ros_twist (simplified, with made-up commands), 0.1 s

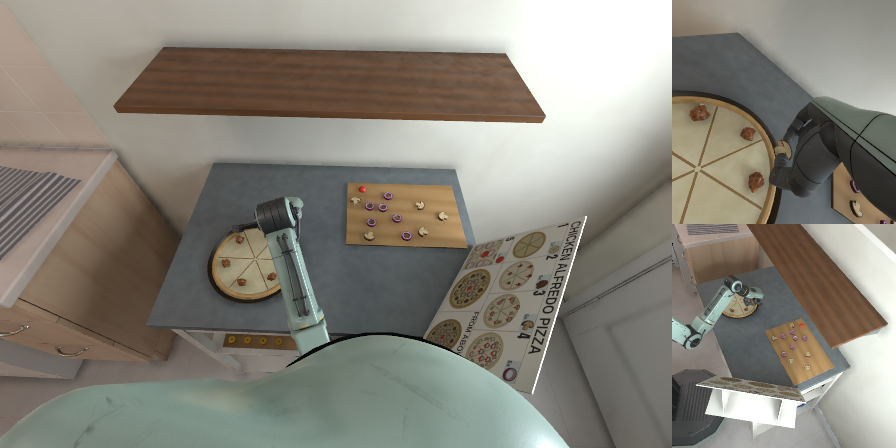R 482 383 55, 0 0 -100, 89 45 0, 11, tips 24 34 128, 23 77 131, 8 53 80, -13 50 71. Base. Head 26 54. Camera 96 33 772, 53 26 -81, 44 -90 0

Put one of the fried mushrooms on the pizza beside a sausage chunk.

twist: {linear: {x: -0.076, y: 0.088, z: -0.069}, angular: {x: 0.02, y: -0.02, z: 0.09}}
gripper: {position: 0.008}
thumb: {thumb_x: 0.000, thumb_y: 0.000, thumb_z: 0.000}
index: {index_x: 0.000, index_y: 0.000, index_z: 0.000}
middle: {middle_x: 0.000, middle_y: 0.000, middle_z: 0.000}
ring: {ring_x: 0.000, ring_y: 0.000, ring_z: 0.000}
cmd_vel: {linear: {x: 0.000, y: 0.000}, angular: {z: 0.00}}
head: {pan: 0.00, tilt: 0.00}
